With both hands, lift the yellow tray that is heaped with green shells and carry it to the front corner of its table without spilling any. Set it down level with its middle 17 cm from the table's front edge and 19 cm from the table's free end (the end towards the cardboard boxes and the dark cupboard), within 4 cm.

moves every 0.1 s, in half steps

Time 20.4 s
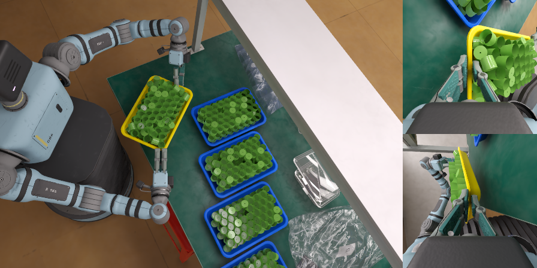C568 R493777338497520598501598480005e436770294 L507776414502582443466447422011e451752455

R499506516 L496504513
R500508522498498500500 L497508519
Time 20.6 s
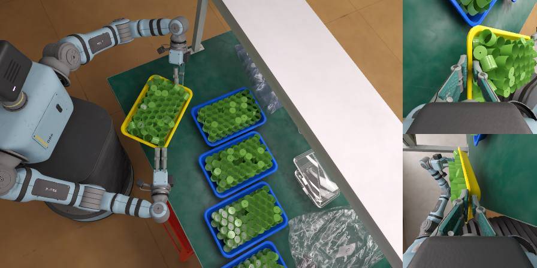C568 R493778340497520598501598480005e435770295 L507777416501582443467447422011e450751456

R502510526 L496510523500498500500
R502514532500496502500 L495514529
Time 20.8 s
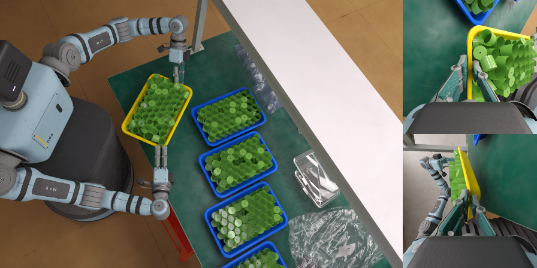C568 R493780342497521598501598480005e436770296 L507778419502582443467447422011e449750457

R503516538 L496514535
R502520544498498502500 L495518541502498502500
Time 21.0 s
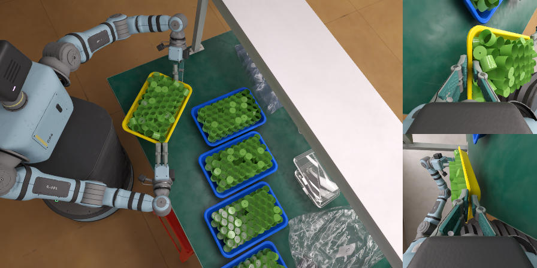C568 R494782346495520598501598480005e437769298 L506780423502582443467447422011e447749459

R502522546 L493520544
R502524548498498502500 L494522546502498500500
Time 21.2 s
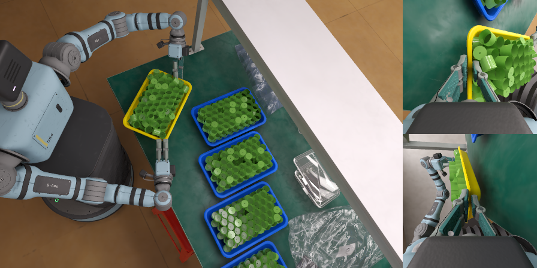C568 R494784351495520598502598480005e437768301 L506783428502582443468446422011e446748461

R502524546498498500500 L493524544502496500500
R503522542 L495522539
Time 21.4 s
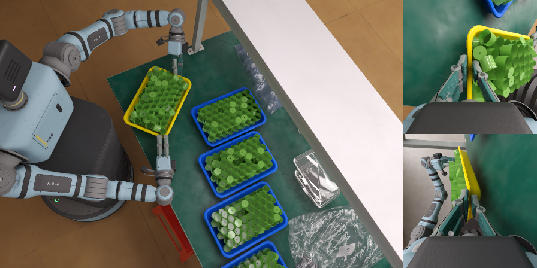C568 R494787356494520598502598480005e438767303 L506785433503582443469447422011e444747462

R503520538498500502500 L496522533
R503518530498500502500 L499518527502498502500
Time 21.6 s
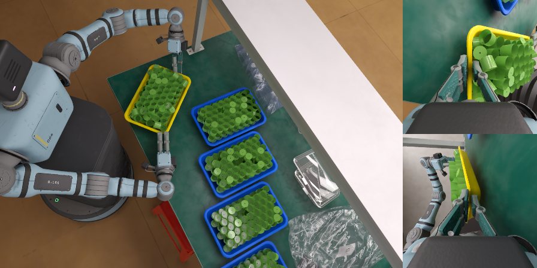C568 R494789360493520598502598480005e439765305 L505788437504582443469446421011e444747462

R502518524 L497518521
R501516520 L499514516
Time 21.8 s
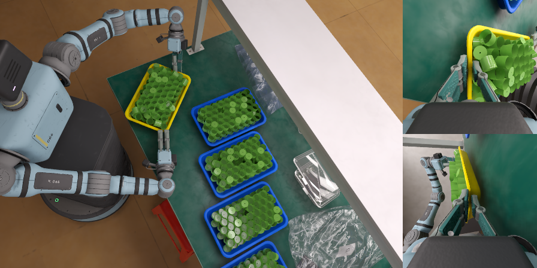C568 R495791363493520598502598480005e441763306 L505790440504582443470446421011e444747462

R500512514 L498510511
R500506510 L497506507
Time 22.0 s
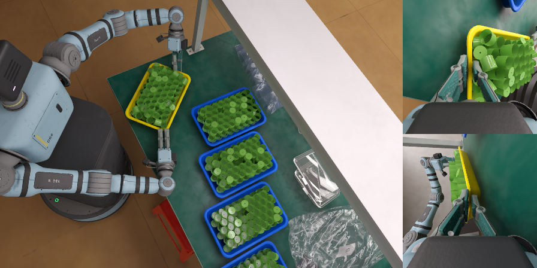C568 R495793364493520598502598480005e442762306 L505791441504582443470447421011e444747462

R501504506 L498504502
R501502504
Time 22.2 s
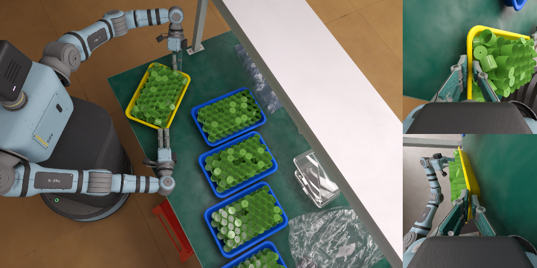C568 R494793365493520598502598480005e442761306 L505792442503582443470447421011e445748461

R500500502498500500500 L500500498
hold
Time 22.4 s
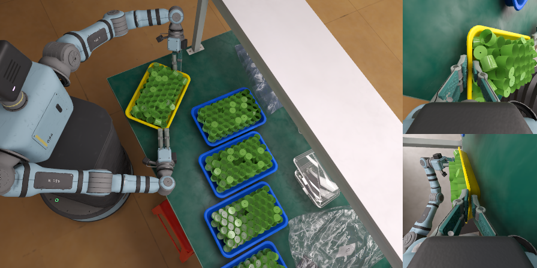C568 R494793365493520598502598480005e442761306 L505792442503582443470447421011e445748461

hold
R500500502498500500513 L500500498500500500510
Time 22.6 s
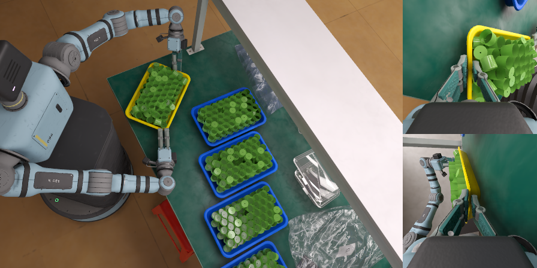C568 R494793365493520598502598480005e442761306 L505792442503582443470447421011e445748461

L500500498500500500508
hold
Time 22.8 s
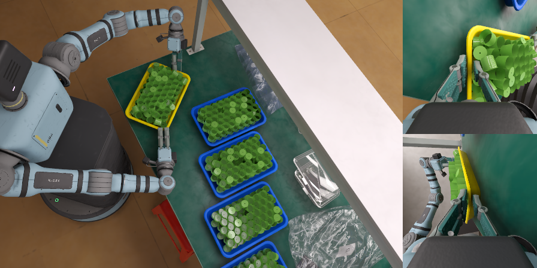C568 R494793365493521598501598480019e442761306 L505792442503582443470447421019e445748461

hold
hold
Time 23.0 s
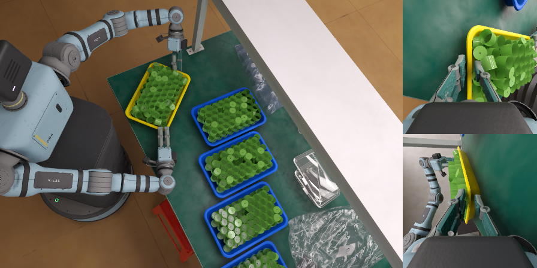C568 R495794365493521598501598479019e442761306 L505792442503582443470447421019e445748461

R501498492 L500494502
R502496486 L499486508
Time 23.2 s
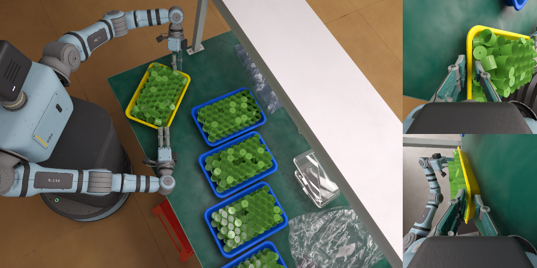C568 R495793365493521598501598479019e442761306 L505792442503582443470447421019e445748461

R502494475 L498478514
R503492469 L497474521
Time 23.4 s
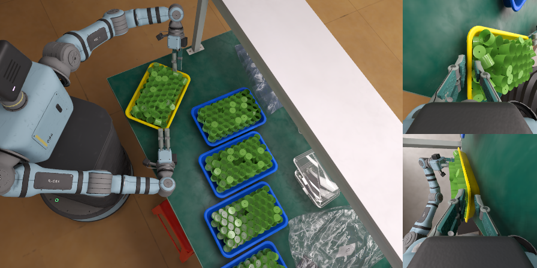C568 R495793362493521598501598479019e442761305 L505790444503582443470447421019e445746462

R503484461 L496470533500500498500
R504472455500500500526 L492470548499500496526
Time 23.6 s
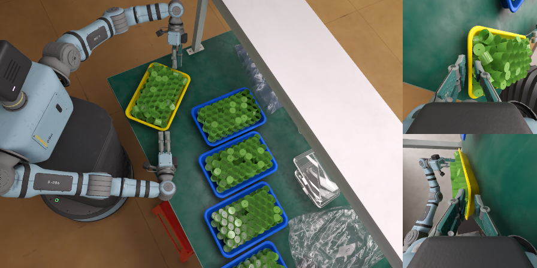C568 R496792358493521597501598479019e442762303 L505786447504582443470447421019e445744463

R502462453 L486470557499500496500
R500458455 L482470558497498496500
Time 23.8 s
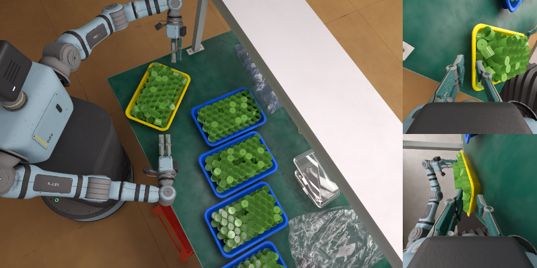C568 R496788353493522597501598478038e441763301 L503783453505582443469447421031e445741464

R500462464 L482474550499498496500
R498474474 L485484533500500498500
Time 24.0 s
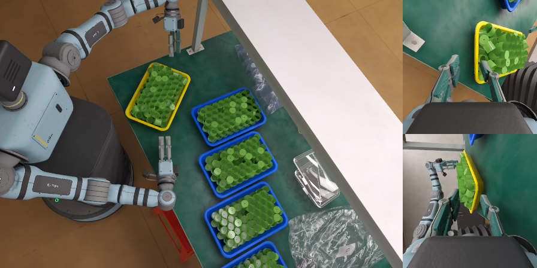C568 R496783349493522597501598478045e441764299 L501780459507581442469446422045e444738465

R498486486 L491492516
L497498505
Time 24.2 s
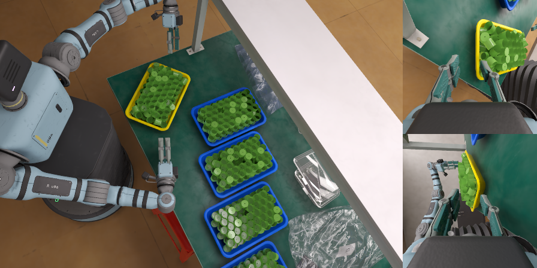C568 R496782347493522597501598478045e440764298 L500779461507581441469446422045e444737465

hold
L500500500
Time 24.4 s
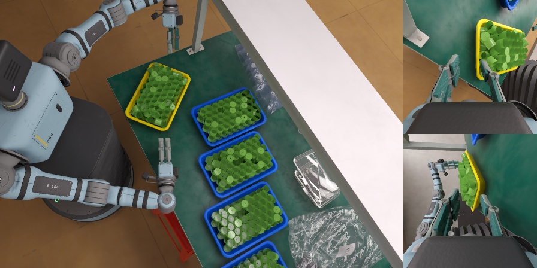C568 R496782347493521597501598479045e440764298 L500779461507581442469446422045e444737465

hold
hold
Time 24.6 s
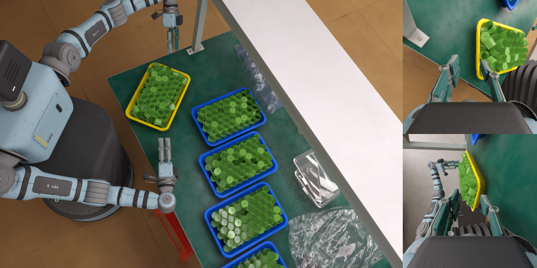C568 R496782347493521597501598479045e441764298 L500779461507581442469446422045e444737465

hold
hold
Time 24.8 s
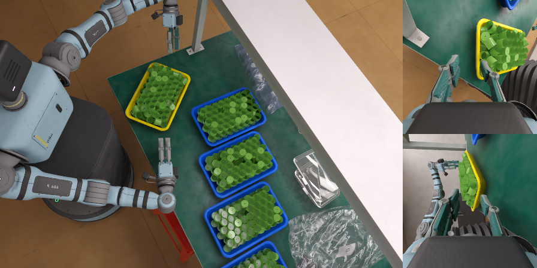C568 R496782347493521597501598479045e441764298 L500779461507581442469446422045e444737465

hold
hold
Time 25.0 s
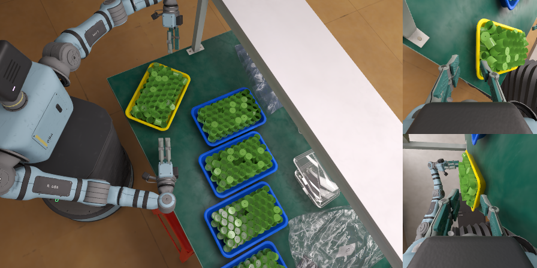C568 R496782347493521597501598479045e441764298 L500779461507581442469446422045e444737465

hold
hold
